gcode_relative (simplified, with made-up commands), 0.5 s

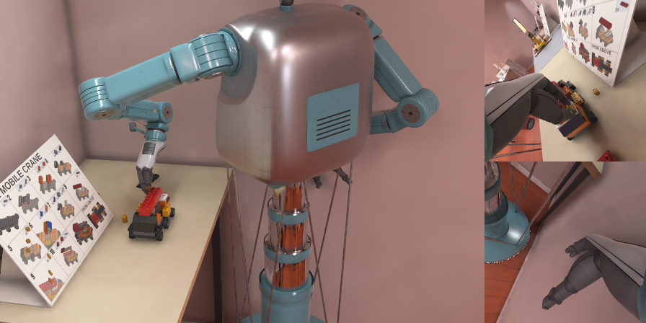R 93 -275 -12, -28 -30 -91, 87 33 -38, 96, tips 15 -12 123, 21 106 124, 4 106 125. L 258 328 100, 0 0 -100, 70 -71 0, 1, tips 16 -37 124, 16 -60 126, 7 -45 63. Base. Camera -1194 1030 982, 72 -52 -45, -59 -81 -1

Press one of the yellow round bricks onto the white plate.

T2 G91 G1 X0.9 Y-0.6 Z-4.9 A0.0 B0.0 C0.0 S0.0
